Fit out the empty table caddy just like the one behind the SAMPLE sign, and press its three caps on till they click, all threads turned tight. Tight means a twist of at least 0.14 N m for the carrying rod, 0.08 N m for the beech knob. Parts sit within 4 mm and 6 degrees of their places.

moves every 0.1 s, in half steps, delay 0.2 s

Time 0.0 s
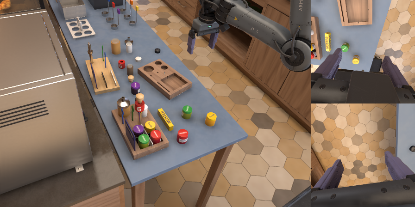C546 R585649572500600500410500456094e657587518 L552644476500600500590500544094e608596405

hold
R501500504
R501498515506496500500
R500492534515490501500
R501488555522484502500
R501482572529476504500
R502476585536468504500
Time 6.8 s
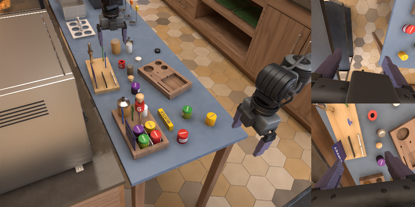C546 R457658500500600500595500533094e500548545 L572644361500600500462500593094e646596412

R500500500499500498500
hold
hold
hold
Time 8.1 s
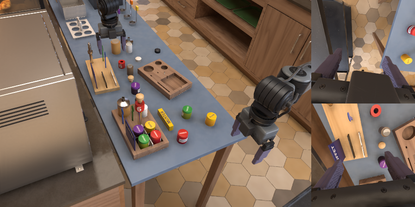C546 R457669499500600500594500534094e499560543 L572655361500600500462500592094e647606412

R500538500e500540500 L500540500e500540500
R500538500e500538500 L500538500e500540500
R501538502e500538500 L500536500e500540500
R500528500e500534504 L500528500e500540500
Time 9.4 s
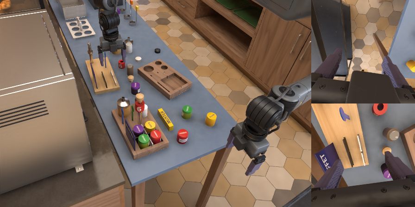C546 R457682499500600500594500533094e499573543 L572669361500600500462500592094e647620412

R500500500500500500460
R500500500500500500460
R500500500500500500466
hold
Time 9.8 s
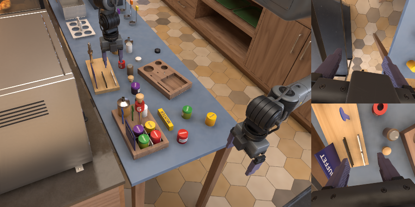C546 R457682499500600500594500533055e499573543 L572669361500600500462500592094e647620412

hold
hold
hold
hold
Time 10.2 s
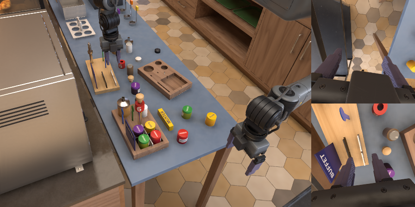C546 R457682499500600500594500533025e499573543 L572669361500600500462500592094e647620412

R500502500
R499514498
R500528494
R499544492500498500500
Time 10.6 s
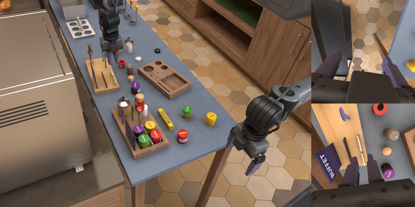C546 R457683499500600500594500533021e499573543 L572669361500600500462500592094e647620412

R499554492
R498560490
R498560490501498502500
R498546494
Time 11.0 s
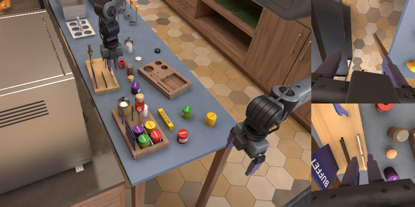C546 R456695497501600500594499534021e499580536 L572669361500600500462500592094e647620412

R499528498
R498516501
R500514500
hold
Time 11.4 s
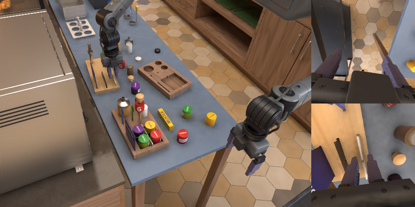C546 R456702496500600500594500535021e500584531 L572669361500600500462500592094e647620412

hold
hold
hold
hold
R500500500500500500478
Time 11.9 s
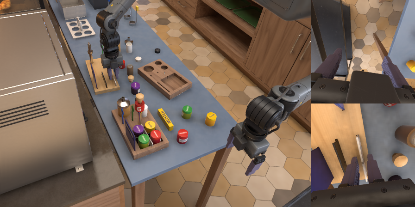C546 R456703496500600500594500535021e500585531 L572669361500600500462500592094e647620412

hold
hold
hold
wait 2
R500496500
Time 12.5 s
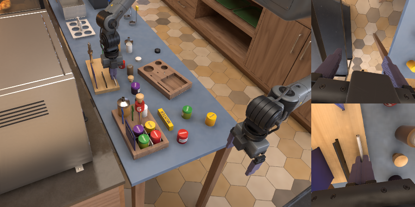C546 R456703496500600500594500535003e500585531 L572669361500600500462500592094e647620412

R500484500
R503464501
R507440502
R525434499499496498500
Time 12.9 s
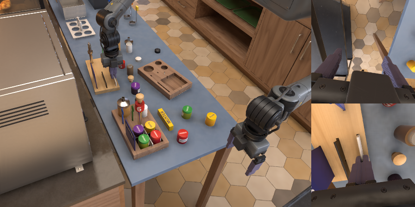C546 R456699496500600500594500535003e500582533 L572669361500600500462500592094e647620412

R554446497499492498500
R586466496500488500500e516476556
R609486494500486500500e521484550
R619496494499486498500
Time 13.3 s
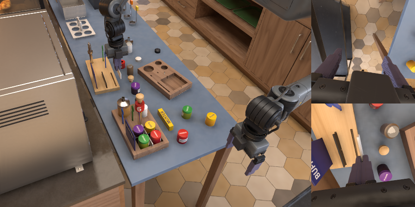C546 R464688495499600500592501539003e501577542 L572669361500600500462500592094e647620412

R623500493499484498500
R623502493500484500500
R623502493502484499500
R623500493499484498500
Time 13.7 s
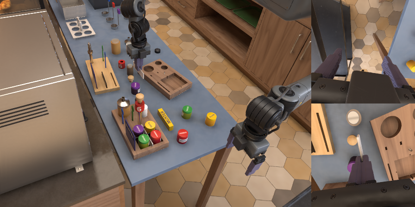C546 R491687494499600500587500549003e506575553 L572669361500600500462500592094e647620412

R621500493499484498500e515510512
R616508495500484500500
R598524493500488500500
R573534496499492498500
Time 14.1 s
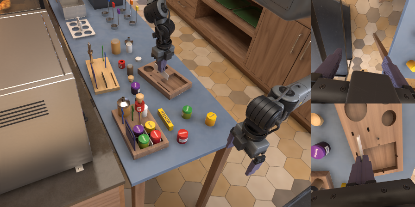C546 R520687493499600500579500561003e511578557 L572669361500600500462500592094e647620412

R540534498499494498500
R515524499
R504510499
hold
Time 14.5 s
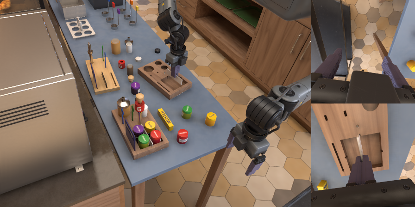C546 R531694492500600500577500564003e513583556 L572669361500600500462500592094e647620412

hold
hold
R500506500501500502500
R500512500
R500516500
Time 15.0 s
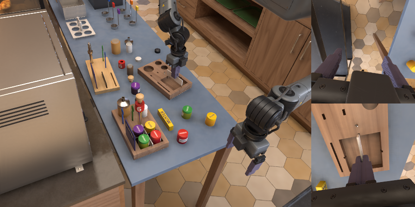C546 R531695492500600500577500564003e514584555 L572669361500600500462500592094e647620412

R500518500
R500518500
R500518500
R500516500
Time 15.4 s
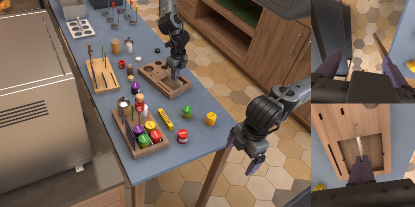C546 R531699492500600500577500564003e514586554 L572669361500600500462500592094e647620412

R500512500
R500506500
hold
hold
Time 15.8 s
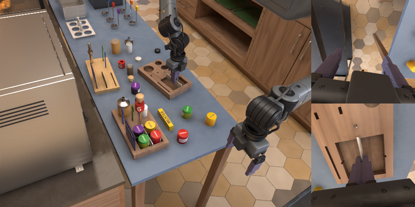C546 R531701492500600500577500564003e514587553 L572669361500600500462500592094e647620412

R500502500500500500510
hold
hold
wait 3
R500494500
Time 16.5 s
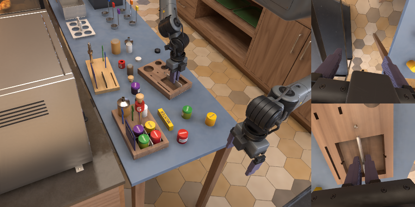C546 R531701492500600500577500564013e514587553 L572669361500600500462500592094e647620412

R500480500
R497470499
R494466500
R477472502500502500500e489480504
R448486504500506500500
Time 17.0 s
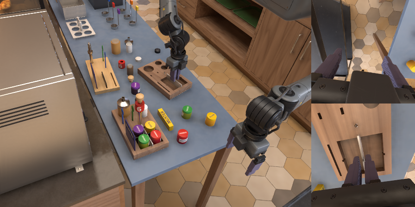C546 R531697492500600500577500564013e514585555 L572669361500600500462500592094e647620412

R419496505500510500500
R396500507500512500500
R381500508500512500500
R375500508500514500500
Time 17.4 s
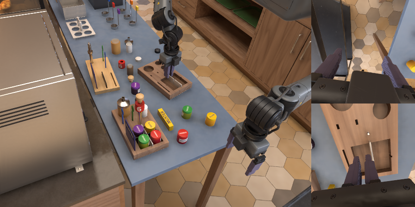C546 R520694493499600500579500561013e512581555 L572669361500600500462500592094e647620412

R375500508500514500500
R377500507500514500500e474492469
R379500507500514500500e471494462
R374498506500514500500e471498455
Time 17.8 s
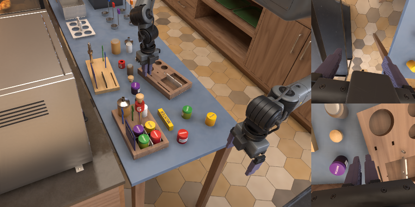C546 R494694494500600500585500552013e508579552 L572669361500600500462500592094e647620412

R377498507500514500500
R377498507501514502500
R386502508501512502500
R402504507500510500500
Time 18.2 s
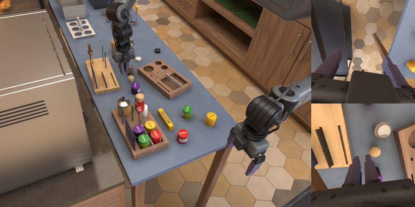C546 R463694496500600500591500542013e500579539 L572669361500600500462500592094e647620412

R429510505500508500500
R461518504
R486518503
R496510501
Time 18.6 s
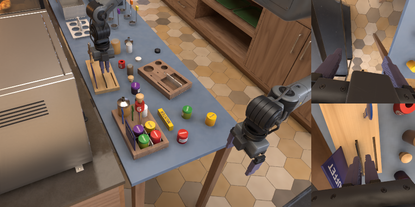C546 R444695497501600499594500535013e496582524 L572669361500600500462500592094e647620412

hold
hold
hold
R501510502501502502508
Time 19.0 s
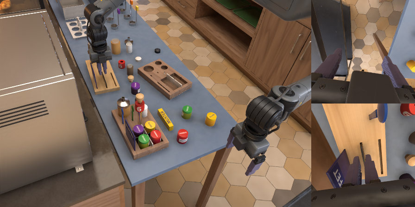C546 R443697497500600500593500536013e496583522 L572669361500600500462500592094e647620412

R501520502
R503526501
R502528499
R500518500
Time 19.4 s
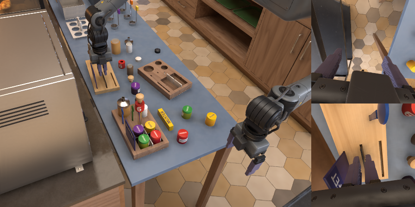C546 R444701497500600500594500535021e497585520 L572669361500600500462500592094e647620412

hold
hold
hold
hold
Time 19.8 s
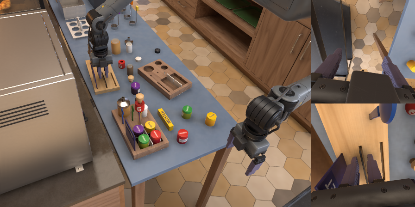C546 R443703497499600500594501535021e498586517 L572669361500600500462500592094e647620412

R500500500500500500479
hold
hold
hold
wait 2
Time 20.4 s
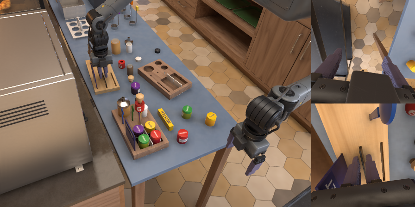C546 R443703497499600500594501535009e498586517 L572669361500600500462500592094e647620412

R500498500
R500488500
R500476500
R503456501500496500500
